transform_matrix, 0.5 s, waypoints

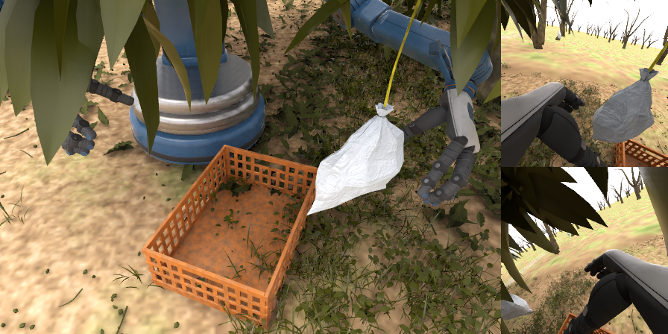R 769 -127 557, 28 84 -47, 96 -29 5, 136, tips 21 -15 175, 30 148 177, 6 149 178, -18 150 173, -40 147 146. L 890 507 465, 11 -69 -71, -99 -17 2, 136, tips 22 13 176, 30 -144 178, 6 -147 178, -18 -147 173, -40 -146 147. Camera 1438 125 956, -76 6 -64, 9 100 -1
right matrix: 0.087 0.957 0.277 0.769 0.460 -0.285 0.841 -0.127 0.884 0.055 -0.465 0.557; gripper: 0.136; thumb: 0.021 -0.015 0.175; index: 0.030 0.148 0.177; middle: 0.006 0.149 0.178; ring: -0.018 0.150 0.173; little: -0.040 0.147 0.146
left matrix: 0.133 -0.986 0.105 0.890 -0.700 -0.168 -0.694 0.507 0.702 0.019 -0.712 0.465; gripper: 0.136; thumb: 0.022 0.013 0.176; index: 0.030 -0.144 0.178; middle: 0.006 -0.147 0.178; ring: -0.018 -0.147 0.173; little: -0.040 -0.146 0.147

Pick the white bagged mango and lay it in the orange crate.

right matrix: 0.086 0.957 0.278 0.769 0.459 -0.285 0.841 -0.127 0.884 0.056 -0.464 0.557
left matrix: 0.130 -0.984 0.121 0.898 -0.686 -0.177 -0.705 0.425 0.716 0.008 -0.698 0.490; gripper: 0.120; thumb: 0.022 0.004 0.177; index: 0.030 -0.142 0.178; middle: 0.006 -0.137 0.178; ring: -0.018 -0.137 0.173; little: -0.040 -0.138 0.150
